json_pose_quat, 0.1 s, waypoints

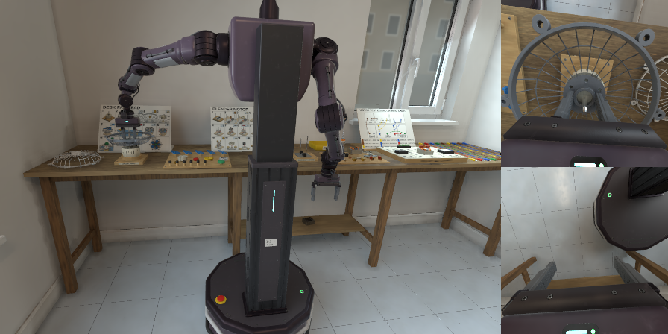R 119 -336 642, 0 0 -100, 0 100 0, 110. L 442 640 863, 0 0 -100, -3 100 0, 41. Base. Camera -989 222 1184, 94 -15 -31, -15 -99 3
{"right": {"position": [0.119, -0.336, 0.642], "rotation": [0.001, 0.000, -1.000, 0.000], "gripper": 0.110}, "left": {"position": [0.442, 0.640, 0.863], "rotation": [0.000, -0.013, 1.000, -0.001], "gripper": 0.041}, "base": [0.000, 0.000, 0.000]}

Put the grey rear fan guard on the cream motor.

{"right": {"position": [0.118, -0.336, 0.642]}, "left": {"position": [0.443, 0.640, 0.858], "rotation": [-0.002, -0.013, 1.000, 0.000], "gripper": 0.032}, "base": [0.001, 0.001, 0.000]}
